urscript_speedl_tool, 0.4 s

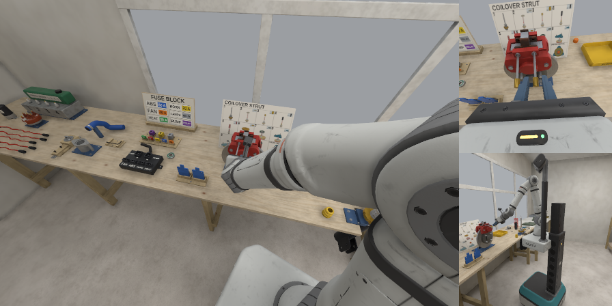R 64 489 417, 19 60 78, 97 0 -23, 26. Base. Head 31 48. Camera 765, 0 74 67, 100 0 0

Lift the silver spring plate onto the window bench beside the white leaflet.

speedl(in_tool([0.103, -0.014, 0.017, -0.01, -0.47, -0.01]), a=5)
rq_move(177)
set_base([0.000, 0.000, 0.000])
set_head([0.00, 0.00])
